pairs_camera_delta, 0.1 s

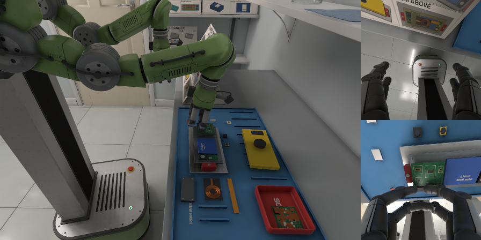R 50 13 665, -21 78 60, -7 60 -80, 10, tips 18 -13 131, 18 13 131, -18 5 130, -18 -5 130. L -80 -211 857, -1 80 60, 20 58 -79, 126, tips 18 74 147, 18 -74 147, -18 -74 147, -18 74 147. Base. Camera 465, 0 -80 -59

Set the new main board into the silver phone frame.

R: position x=-1 y=+6 z=+0 rotation rx=+0.0 ry=-2.0 rz=-1.4 grip=-10 thumb thumb_x=+0 thumb_y=+9 thumb_z=-5 index index_x=-1 index_y=-14 index_z=-8 middle middle_x=+0 middle_y=-12 middle_z=-7 ring ring_x=+0 ring_y=+12 ring_z=-8 | L: position x=+0 y=+0 z=+0 rotation rx=+0.0 ry=+0.0 rz=-0.1 | base forward=+0 left=+0 turn_left=+0.0
